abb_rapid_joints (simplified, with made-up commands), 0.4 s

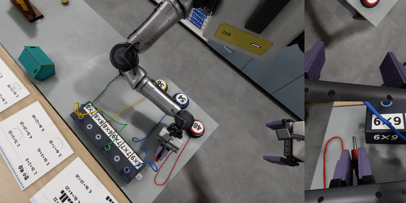R joints 62 28 -95 102 1 -82 -81, 587 -109 58, 85 -15 -50, -18 -98 -1, 13. L joints 72 45 -54 116 -83 100 -14, 454 170 291, -5 -31 -95, -99 -11 8, 94. Torso joints 491. Base. Camera 728 -180 775, -43 -6 -90, -40 91 13
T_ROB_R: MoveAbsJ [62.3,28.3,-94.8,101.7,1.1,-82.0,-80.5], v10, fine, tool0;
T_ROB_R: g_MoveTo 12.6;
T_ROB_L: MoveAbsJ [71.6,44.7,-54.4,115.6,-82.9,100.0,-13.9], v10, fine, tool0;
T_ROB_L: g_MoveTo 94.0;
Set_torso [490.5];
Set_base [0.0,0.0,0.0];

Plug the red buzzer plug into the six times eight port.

T_ROB_R: MoveAbsJ [68.8,30.3,-83.1,114.4,21.5,-95.6,-83.9], v300, fine, tool0;
T_ROB_R: g_MoveTo 0.0;
T_ROB_L: MoveAbsJ [71.6,44.7,-54.4,115.6,-82.9,100.1,-13.9], v10, fine, tool0;
